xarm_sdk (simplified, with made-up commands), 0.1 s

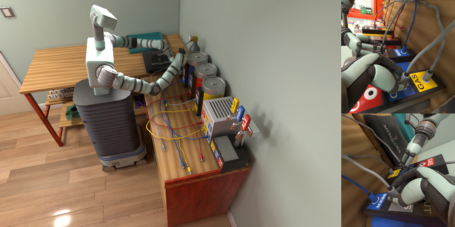R 593 7 145, 23 -1 -97, 3 100 0, 14, tips 14 25 105, 21 53 106, 6 52 106. L 596 142 123, 60 4 -80, -6 100 0, 12, tips 15 -25 104, 20 -51 107, 5 -48 104. Base. Camera 204 -1322 1114, 15 67 -72, 97 -23 -1
right.set_servo_cartesian([593.4, 7.1, 144.5, -180.0, 13.3, 178.2])
right.set_gripper_position(153)
right.move_thumb(14.0, 25.4, 104.6)
right.move_index(21.0, 52.7, 105.7)
right.move_middle(6.1, 52.3, 105.7)
left.set_servo_cartesian([595.8, 142.4, 123.1, -179.9, 37.1, -176.4])
left.set_gripper_position(124)
left.move_thumb(15.3, -24.9, 104.5)
left.move_index(20.0, -50.9, 106.7)
left.move_middle(5.2, -47.5, 103.5)
base.move(0.0, 0.0, 0.0)

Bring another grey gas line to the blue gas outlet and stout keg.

right.set_servo_cartesian([588.8, 6.5, 143.7, -179.7, 14.2, 180.3])
right.set_gripper_position(187)
right.move_thumb(13.9, 23.4, 104.6)
right.move_index(21.0, 54.7, 105.7)
right.move_middle(6.1, 54.3, 105.7)
left.set_servo_cartesian([590.9, 143.5, 121.8, -181.1, 35.2, -179.1])
left.set_gripper_position(169)
left.move_thumb(15.3, -22.8, 103.5)
left.move_index(19.0, -53.9, 105.7)
left.move_middle(5.2, -49.9, 103.6)
base.move(-0.2, 0.0, 0.0)
